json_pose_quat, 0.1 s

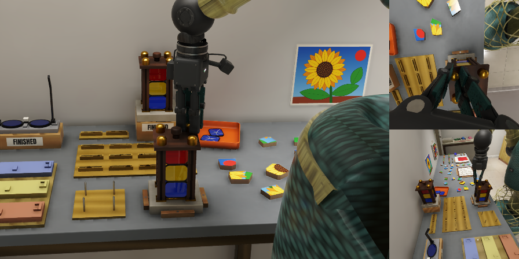R 583 193 976, 0 0 -100, -91 42 0, 16. Base. Camera -481 383 1426, 90 -17 -40, -17 -98 3
{"arm": {"position": [0.583, 0.193, 0.976], "rotation": [0.001, 0.537, -0.843, -0.002], "gripper": 0.016}, "base": [0.000, 0.000, 0.000]}

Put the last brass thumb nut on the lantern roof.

{"arm": {"position": [0.584, 0.193, 0.975], "rotation": [0.002, 0.536, -0.844, 0.002], "gripper": 0.031}}
